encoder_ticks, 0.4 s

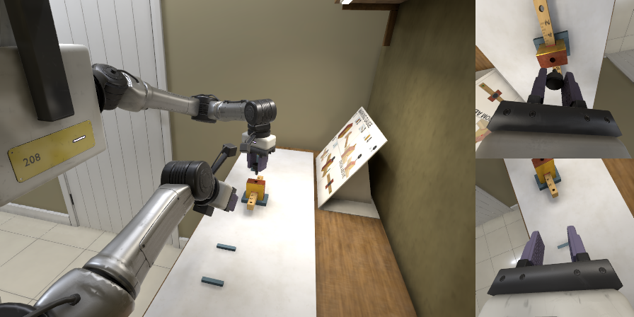R joints 67 24 -80 115 -120 51 13, 442 87 163, 17 72 -67, 97 -23 0, 42. L joints 52 57 -50 110 73 -103 111, 479 335 147, 0 1 -100, -92 39 0, 28. Torso joints 378. Base. Camera 603 -438 526, -22 88 -42, 97 25 3
2806,2323,1136,3354,687,2633,2200,42,2640,2695,1485,3302,2882,871,3316,28,378,0,0,2048

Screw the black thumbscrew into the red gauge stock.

2807,2324,1136,3354,688,2633,2199,42,2633,2680,1474,3295,2872,884,3343,0,378,0,0,2048
